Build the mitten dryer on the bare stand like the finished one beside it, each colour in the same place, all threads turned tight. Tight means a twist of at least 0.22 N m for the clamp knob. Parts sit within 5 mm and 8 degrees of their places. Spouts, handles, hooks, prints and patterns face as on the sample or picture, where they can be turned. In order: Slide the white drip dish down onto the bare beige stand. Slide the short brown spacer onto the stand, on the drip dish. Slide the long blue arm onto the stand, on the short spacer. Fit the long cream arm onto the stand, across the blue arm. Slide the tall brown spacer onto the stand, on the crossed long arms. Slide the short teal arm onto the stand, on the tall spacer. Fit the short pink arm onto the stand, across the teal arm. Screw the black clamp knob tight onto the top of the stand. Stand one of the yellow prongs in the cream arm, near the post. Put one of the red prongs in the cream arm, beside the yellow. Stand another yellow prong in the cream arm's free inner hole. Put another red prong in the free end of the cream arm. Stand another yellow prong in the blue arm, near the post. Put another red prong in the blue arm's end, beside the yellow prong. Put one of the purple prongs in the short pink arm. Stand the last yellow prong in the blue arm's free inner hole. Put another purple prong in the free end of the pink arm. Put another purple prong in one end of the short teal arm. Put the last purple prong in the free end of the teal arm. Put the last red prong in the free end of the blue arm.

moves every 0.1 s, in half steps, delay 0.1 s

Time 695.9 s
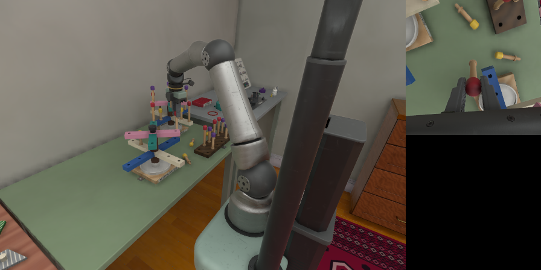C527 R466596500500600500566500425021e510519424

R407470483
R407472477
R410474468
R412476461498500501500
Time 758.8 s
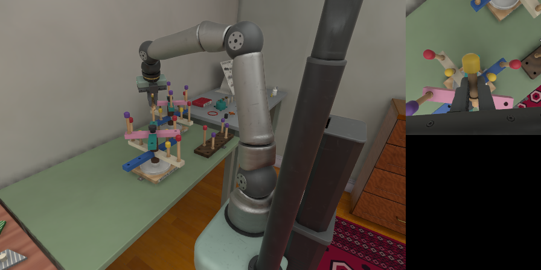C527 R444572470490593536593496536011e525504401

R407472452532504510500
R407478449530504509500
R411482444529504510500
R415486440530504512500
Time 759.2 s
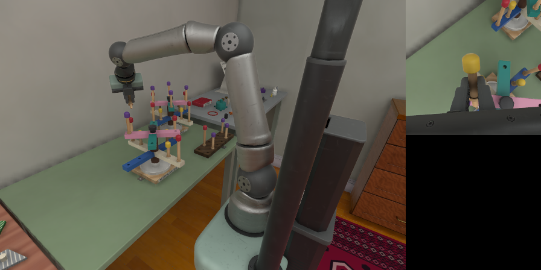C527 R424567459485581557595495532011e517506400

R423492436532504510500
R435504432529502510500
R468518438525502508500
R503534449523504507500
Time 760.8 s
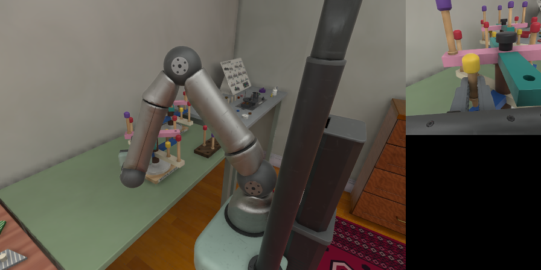C527 R438610441480509598598500520011e485522397

hold
hold
hold
R501504502502500499500
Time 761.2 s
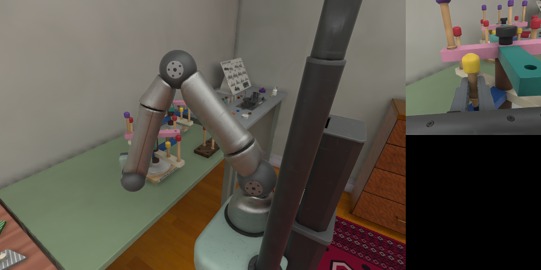C527 R438610441480510598598501520011e485522397

R501510502
R500514500
R500516500
R500518500
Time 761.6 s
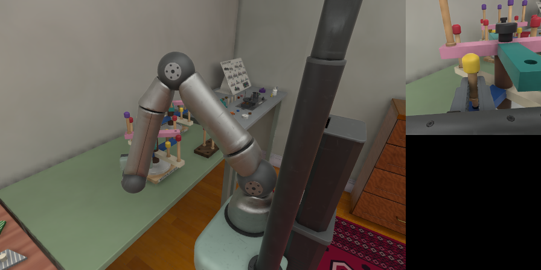C527 R438612442480509598598500520011e483524398

R502520499
R500524497499500498500
R500526500
R500520500
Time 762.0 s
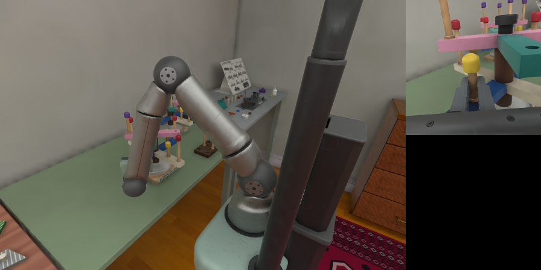C527 R438616442480508598598500520011e479528398

hold
hold
R500506497
R500500497
hold
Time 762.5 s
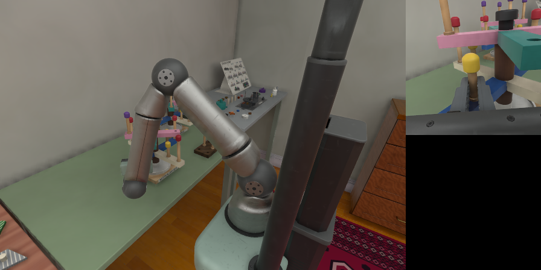C527 R438616442480508598598500520011e480527398

hold
R500500497500500500529
hold
hold
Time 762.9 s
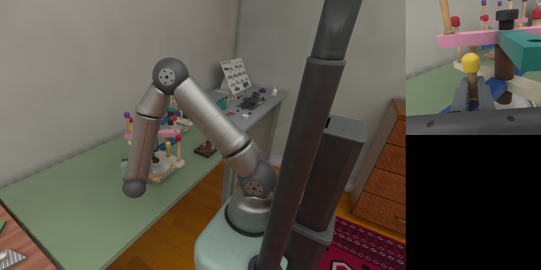C527 R438617442480508598598500520026e480527398

hold
hold
hold
R506494469
R515488436497500500500
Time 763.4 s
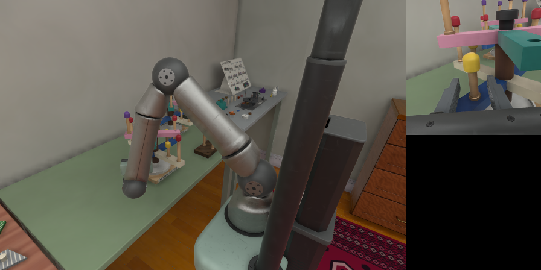C527 R439616441481509598598499519040e480527397

R521476418489500499500
R527462422481500495500
R536442445478500495500
R541428475475500494500
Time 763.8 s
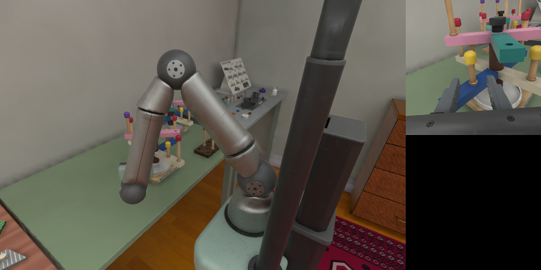C527 R444609424480519596598499520040e493515389

R550426508473502496500
R558430533473502496500
R563440549475500494500
R566450560475500494500
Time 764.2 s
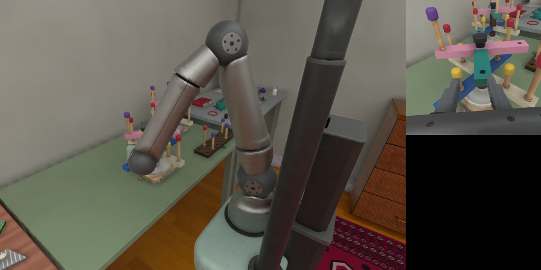C527 R456594427482539590598500520040e528501381

R567462564474500493500
R568470568472500494500
R569478573473500496500
R569484573475500494500
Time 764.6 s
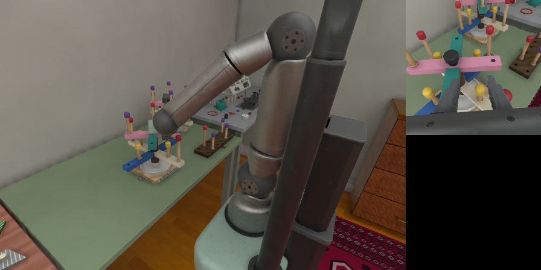C527 R471586442484557581598500520040e552500369

R570490574475500494500
R569494576475500494500
R569500576475500494500
R569504576474500493500
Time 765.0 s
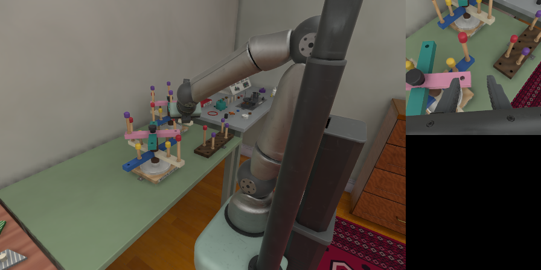C527 R487584459486572568598500520040e558501368

R567510577474500493500
R566514578475500494500
R566516578475500494500
R566518578474500493500
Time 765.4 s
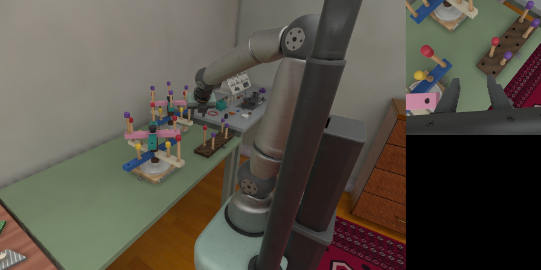C527 R502586476489585552598501519040e552500378

R563520578474500493500
R563522578475500494500
R561526579475500494500
R558530579475498494500
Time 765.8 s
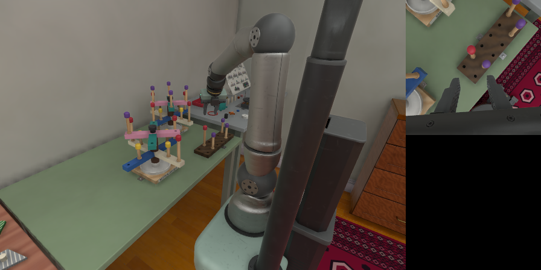C527 R516591494493594533598500519040e533502395

R556534578475498494500
R556536578475500494500
R553540578475500494500
R552544577476500496500
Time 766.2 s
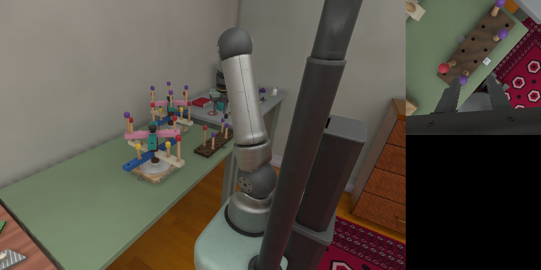C527 R529598512497599514598500520040e520514422

R548550575481500495500
R542556569486500496500
R530560553
R519556533500500500500
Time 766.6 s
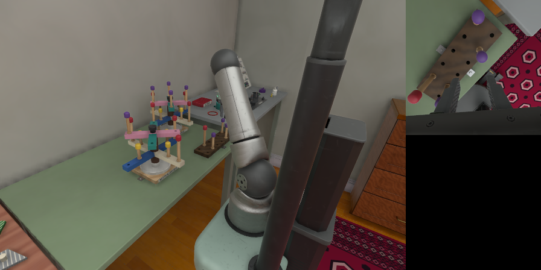C527 R539610527500600499598500520040e521529443

R507532515
hold
R500498500
hold
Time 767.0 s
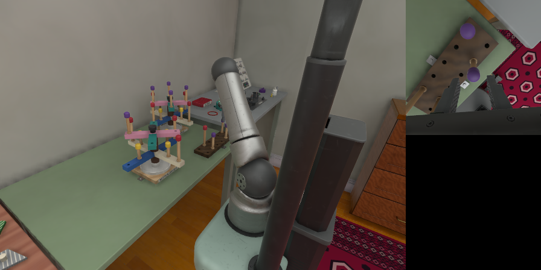C527 R540616531500600500598500520040e522532446

R500504500
R500522500
R500540500
R500546500
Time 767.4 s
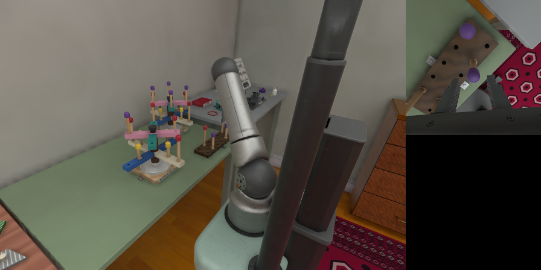C527 R540619531500600500598500520040e521533447

R502542499
R502524499
R500508500
hold
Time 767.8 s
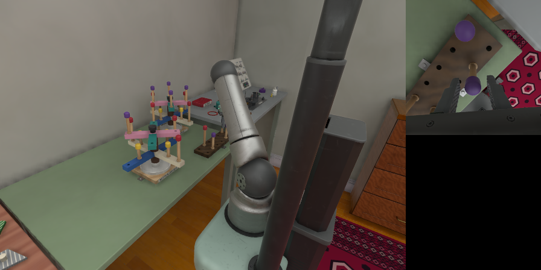C527 R541626530500600500598500520040e521535449

hold
R500500500500502500460
hold
hold
